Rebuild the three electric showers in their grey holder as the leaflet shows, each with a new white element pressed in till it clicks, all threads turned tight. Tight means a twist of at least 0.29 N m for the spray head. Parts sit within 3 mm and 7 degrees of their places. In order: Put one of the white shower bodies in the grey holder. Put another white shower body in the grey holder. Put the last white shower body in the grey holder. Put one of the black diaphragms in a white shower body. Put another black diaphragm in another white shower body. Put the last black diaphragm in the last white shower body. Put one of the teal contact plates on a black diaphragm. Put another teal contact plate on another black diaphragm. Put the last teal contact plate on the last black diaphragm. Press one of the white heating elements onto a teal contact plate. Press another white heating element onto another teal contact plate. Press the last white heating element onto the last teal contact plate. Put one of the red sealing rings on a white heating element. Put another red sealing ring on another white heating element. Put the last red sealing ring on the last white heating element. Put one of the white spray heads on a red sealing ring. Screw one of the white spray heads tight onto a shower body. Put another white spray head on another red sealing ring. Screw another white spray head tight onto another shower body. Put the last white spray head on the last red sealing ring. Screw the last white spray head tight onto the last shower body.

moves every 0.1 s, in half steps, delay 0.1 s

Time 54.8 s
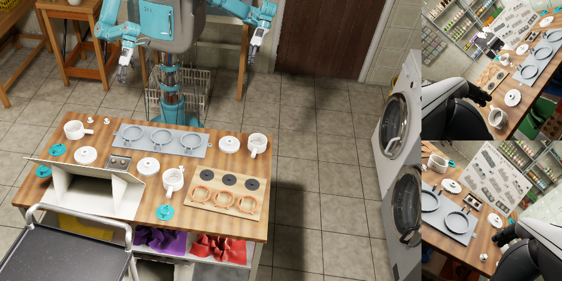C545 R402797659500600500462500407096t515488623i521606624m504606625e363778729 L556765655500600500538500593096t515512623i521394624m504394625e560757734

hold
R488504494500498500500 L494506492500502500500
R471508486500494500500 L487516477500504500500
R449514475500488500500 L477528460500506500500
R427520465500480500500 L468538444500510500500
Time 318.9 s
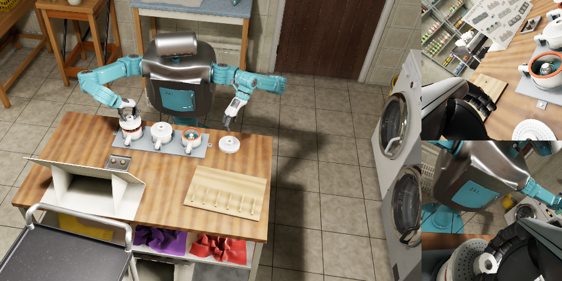C545 R408820605500600500581500559028t516525624i523568625m504567625e356796643 L528814588500600500558500581052t515487624i521420625m504419625e588803649

hold
R502516499
R502532499e494508502
R502532499
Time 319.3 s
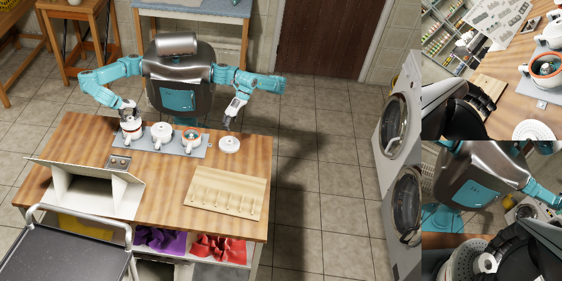C545 R408824605500600500581500558028t516525624i523568625m504567625e355797643 L528814588500600500558500581052t515487624i521420625m504419625e588803649

R500522500
R500520500
R500518500
R500512500
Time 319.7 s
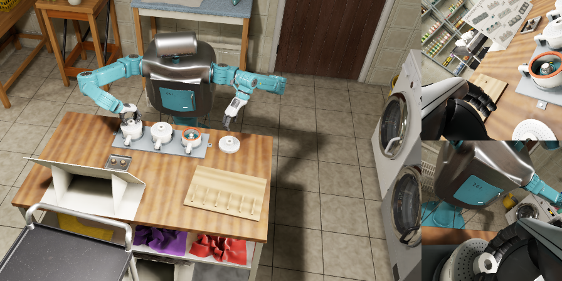C545 R408828605500600500581500558028t516525624i523568625m504567625e354798644 L528814588500600500558500581052t515487624i521420625m504419625e588803649

hold
hold
R500504500501540502500
R500504500501582502500e446498552
R499504498500600500500
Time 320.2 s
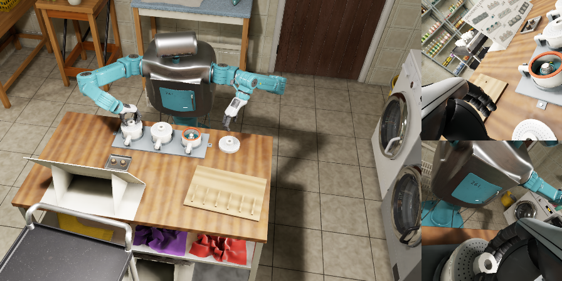C545 R408828605500600500591500542028t516525624i523568625m504567625e348799649 L528814588500600500558500581052t515487624i521420625m504419625e588803649

R499506498500602500500
R499506498500602500500e451484570
R499504498499602498500
R499504498499602498500
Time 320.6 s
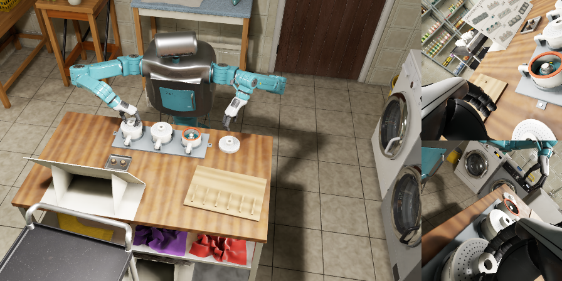C545 R408828605499600500598501479028t516525624i523568625m504567625e340797659 L528814588500600500558500581052t515487624i521420625m504419625e588803649

R498506497500602500500
R499506498500602500500
R499506498499596498500t503528491i497481494m501491497e511464505
R499504498499562498500t501510498i499493498m500497499
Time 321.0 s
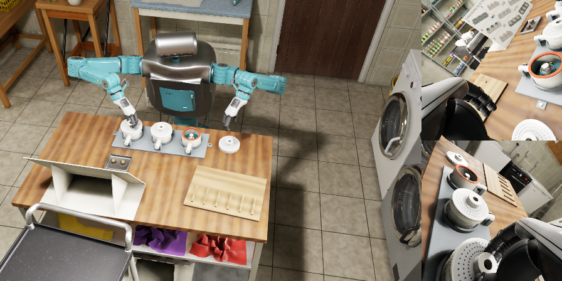C545 R408828605499600500559501419028t516525624i523568625m504567625e337792667 L528814588500600500558500581052t515487624i521420625m504419625e588803649

R498504497500526500500t500499500i500501500m500501500
Rt500499500i501501500
R499504498t500499500i501502500m500502500
Rt500499500i500502500m500503500
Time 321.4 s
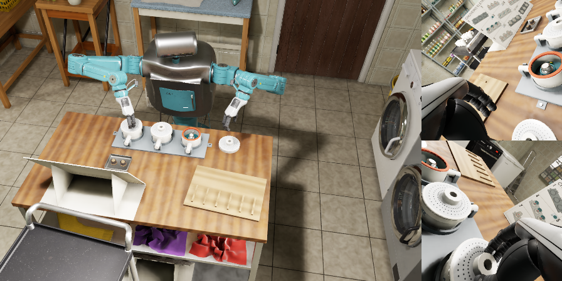C545 R408829604500600500534500406032t516521624i523569625m504568625e338788667 L528814588500600500558500581052t515487624i521420625m504419625e588803649

Rt500495499i500506500m500506500
Rt500490499i499513500m500511500
Rt499484499i499520499m500515500
Rt499484500i498526498m500518500
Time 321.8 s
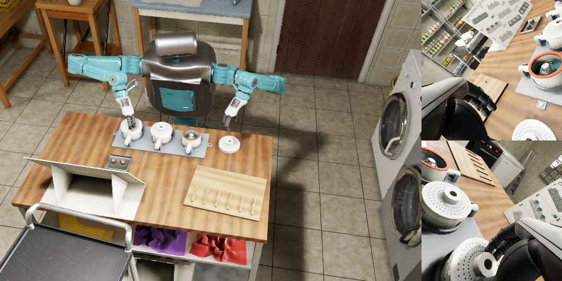C545 R408829604500600500534500406046t516515624i523577625m504576625e338788667 L528814588500600500558500581052t515487624i521420625m504419625e588803649

Rt499484501i497529497m500519501
Rt500488501i499512500m500515501
Ri500500501m500509500
Ri501492502
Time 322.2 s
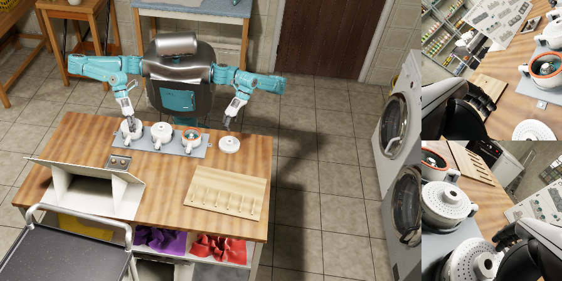C545 R408829604500600500534500406089t515497624i520605624m504598626e338788667 L528814588500600500558500581052t515487624i521420625m504419625e588803649

R501500497m500500499
R503500491m500499500
R506500484
R504504488
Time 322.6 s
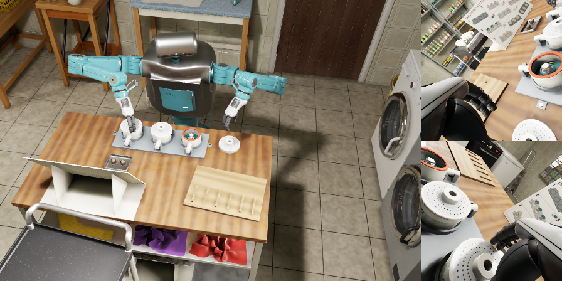C545 R408829603500600500534500406088t515495625i521598625m504599625e339788666 L528814588500600500558500581052t515487624i521420625m504419625e588803649

R502508496
R500508500
hold
Rt500501500
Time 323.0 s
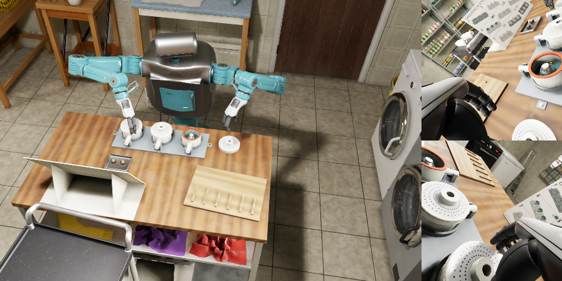C545 R409829602500600500534500406089t515495624i521598625m504598625e340788665 L528814588500600500558500581052t515487624i521420625m504419625e588803649

hold
R503506501
R531506503
R560506499t501502500e529480465
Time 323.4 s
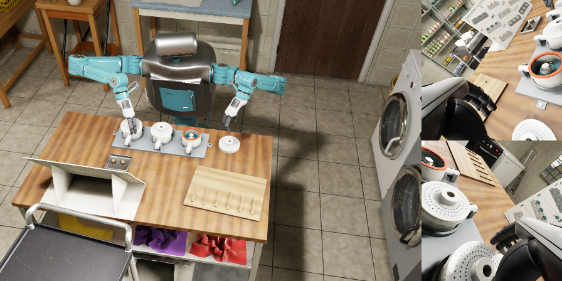C545 R411830602500600501534501406090t513493624i521598625m504598625e341787663 L528814588500600500558500581052t515487624i521420625m504419625e588803649

R567506478e545474452
R556506451t503504501
R531504432t503506501
R505504423
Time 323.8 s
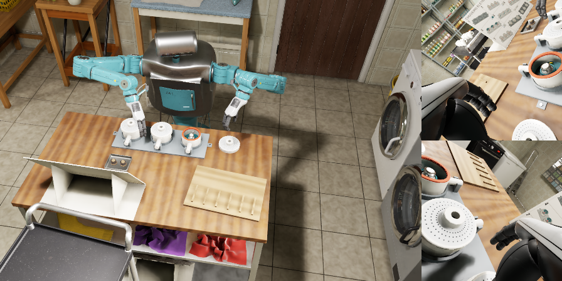C545 R422830594499600501534501406091t516492623i521598625m504598625e351784653 L528814588500600500558500581052t515487624i521420625m504419625e588803649

R475504429t500507502
R450506442
R431506467
R421506491t497505501
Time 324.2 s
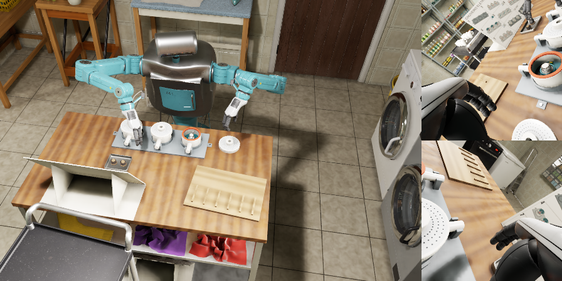C545 R414830582500600501534501406087t518496625i521598625m504598625e350787652 L528814588500600500558500581052t515487624i521420625m504419625e588803649

R427508524t496504500e449514553
R439508549
R463508567t495503500
R491508575t495501500
